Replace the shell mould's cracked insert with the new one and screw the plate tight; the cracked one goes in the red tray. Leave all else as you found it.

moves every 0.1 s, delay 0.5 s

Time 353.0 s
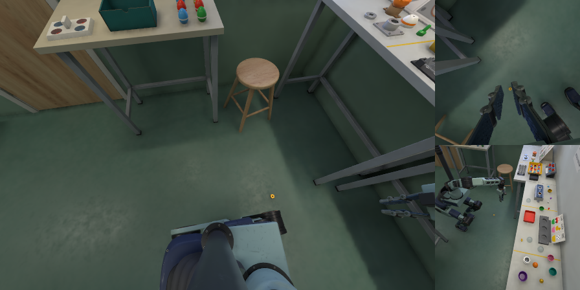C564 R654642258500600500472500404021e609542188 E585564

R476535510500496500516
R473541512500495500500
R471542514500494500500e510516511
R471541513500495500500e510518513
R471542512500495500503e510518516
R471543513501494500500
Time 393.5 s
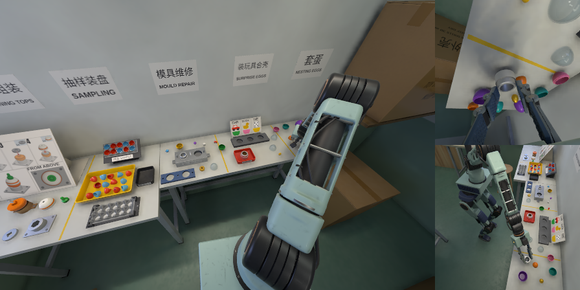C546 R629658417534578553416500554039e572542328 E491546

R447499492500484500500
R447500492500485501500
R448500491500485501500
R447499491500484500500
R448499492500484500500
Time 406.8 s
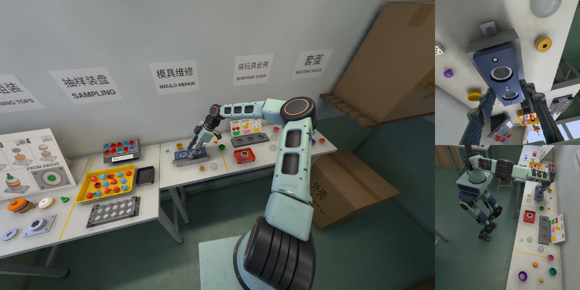C546 R466658392444582486524500403055e564568345 E491546

R500499500
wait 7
R500500500500500500510
hold
hold
hold
R502498500
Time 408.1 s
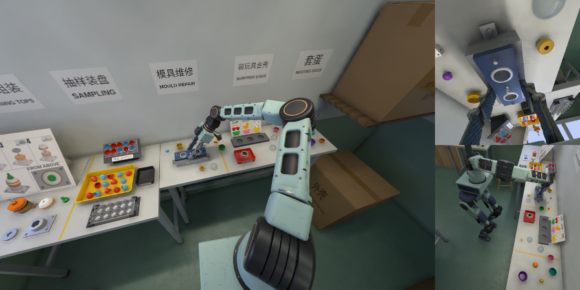C546 R466659392444582486524500403055e564568345 E491546

R506488501
R510480500501498499500
R513480496503493496500
R513485490505488493497
R510491488507486491500
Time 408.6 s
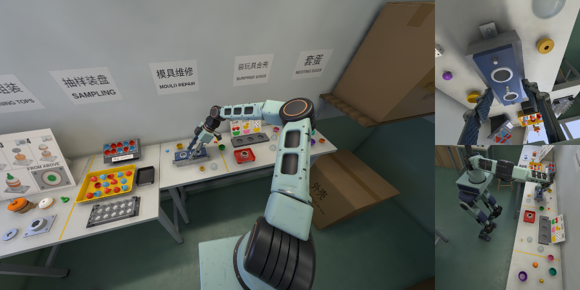C546 R466659392444582486524500403066e564568346 E491546

R508497487507486491495
R507500487507485491500
R508501488507485491500
R508501487507485491500
R507500487507486491496
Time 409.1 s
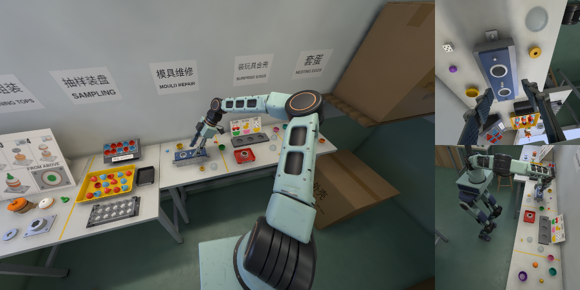C546 R472650389452586485535503406063e565561343 E492546

R507500487507486491500
R507500487507485491500
R507501487507485491500
R507502487507486491497e489488496
R508505488507486491500
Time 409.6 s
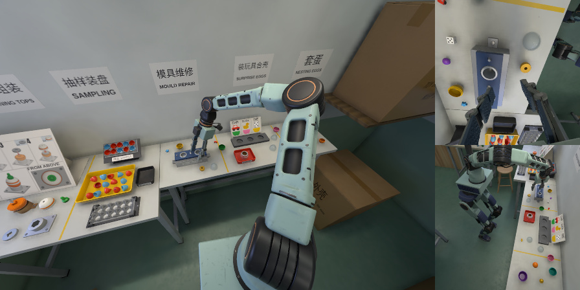C546 R476650382471595486561507421058e560552340 E491546

R507509489506486491500
R505514490504489493500
R503517493503493496500
R502514497502497498500
R501508499
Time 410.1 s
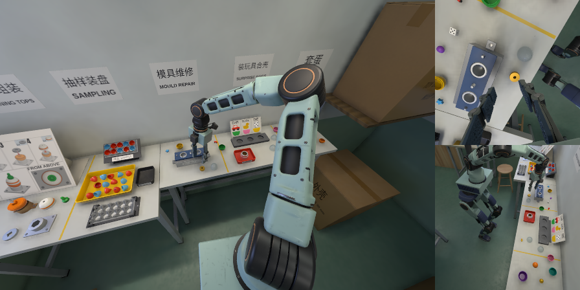C546 R480651375490599494580504441053e554543337 E492546

R500504499
hold
R500500500
hold
R500502500500500500492
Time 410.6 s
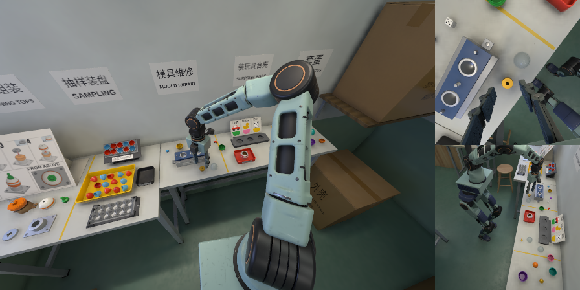C546 R482658372500600500588500453053e548541337 E491546

R500511501
R500519501499500500491
R500519501
R500515501
R500510501
R500506500
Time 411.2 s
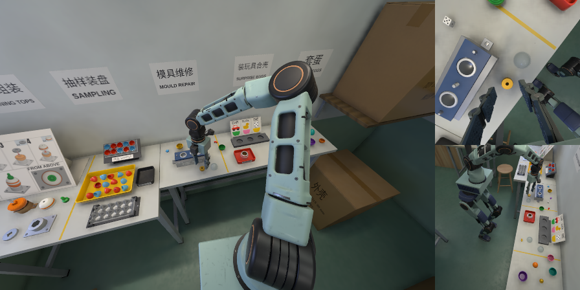C546 R482659372500600500588500453049e548542338 E491546

R500503500
hold
hold
R500499500500500500476
hold
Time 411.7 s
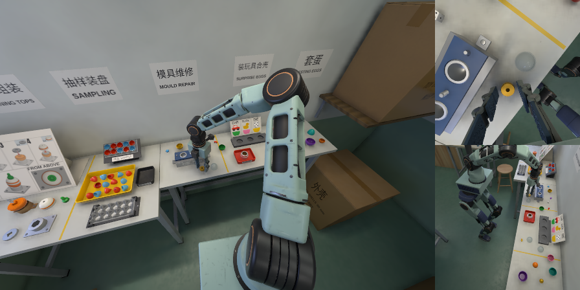C546 R482668372500600499588500453043e547547341 E491546

R500500500
hold
hold
hold
hold
hold
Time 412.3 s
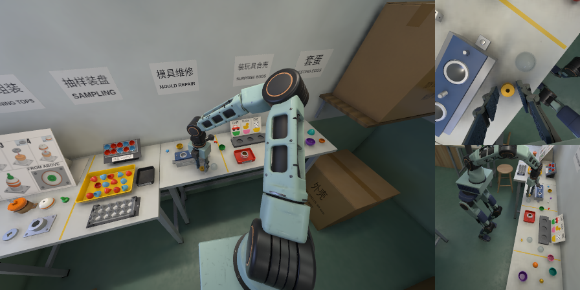C546 R482668372500600499588500453037e546547341 E491546

R500488500
R500473500e507488491
R499459502500497500500e509484487
R496455505500494500500e506484488
R490464512500489500500
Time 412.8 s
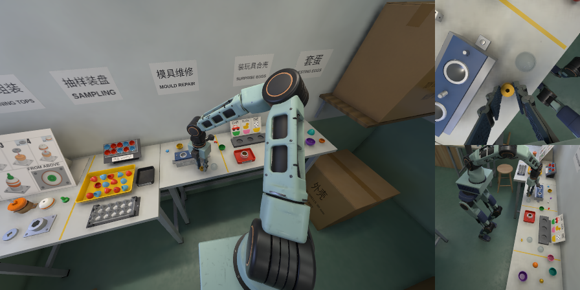C546 R482668372500600499588500453028e546547341 E491546

R485481516500484500500
R483494519500481500500
R483498518500481500500
R484500519501482500500
R484501519501481500500
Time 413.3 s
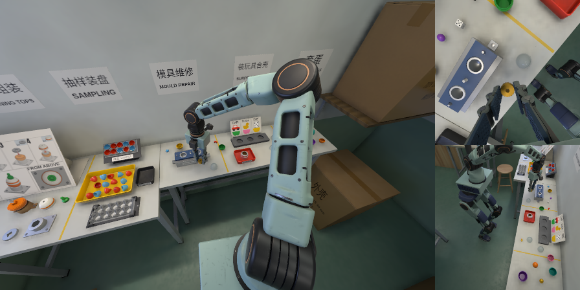C546 R481650374500600500591500459028e549540337 E491546

R484501518501481501500
R484501517501482501500
R487503515501485500500
R490507511500489500500
R495508506500494500500
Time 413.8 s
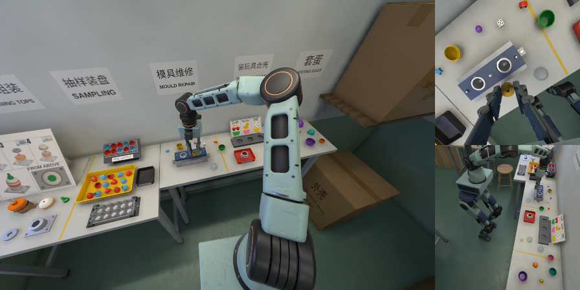C546 R472648384500600500600500493028e544547342 E491546

R498506502
R500503500501500501500
hold
hold
hold
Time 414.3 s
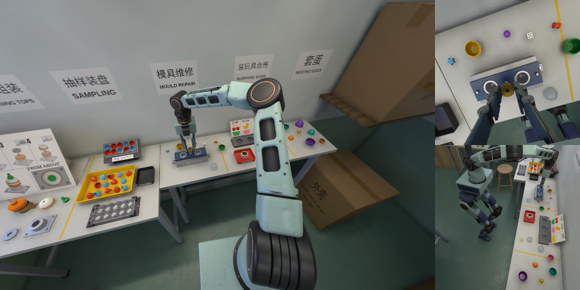C546 R465650391500600499598500520028e537555347 E491546

R500500500
R499502500500500499500
R499504500e498506502
R499505500
R500504500
R500504500
R500505499
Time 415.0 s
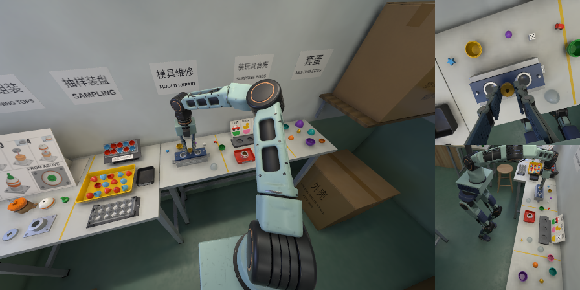C546 R465651392499600500598501521028e537556347 E491546

R500505500
R500500500
hold
hold
hold
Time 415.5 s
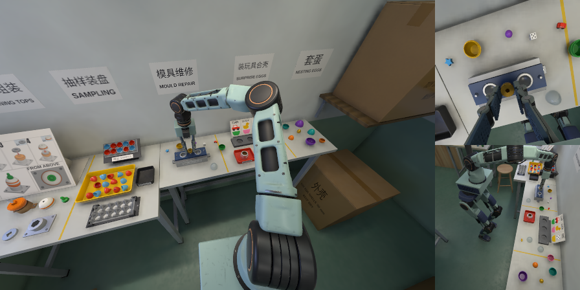C546 R465653392500600500598500521028e536557348 E491546

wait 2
R500500500499501500500
R500500500499508500500
R500500500500518500500
R500500500500535500500
R500500500500548499500
R500501499500554499500e492490495
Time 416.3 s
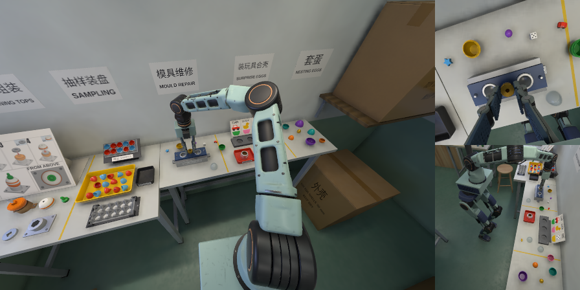C546 R465654392500600500598500521028e536557348 E491546

R500501499500555499500
R500501500500555499500
R500501500500556499500
R500501500500555499500e490490495
R500501500500555499500
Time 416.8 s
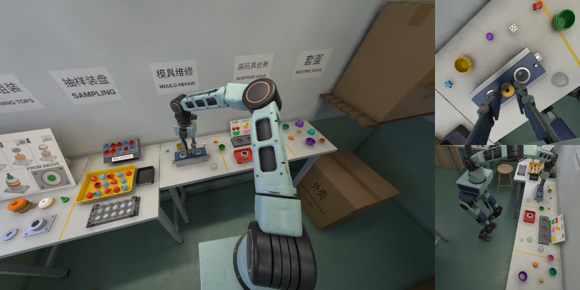C546 R465654392500600499596500472028e534554346 E491546

R500501500500556499500
R500501500500555500500
R500502500500556500500
R500502500500556499500e488493493
R500502500500556499500
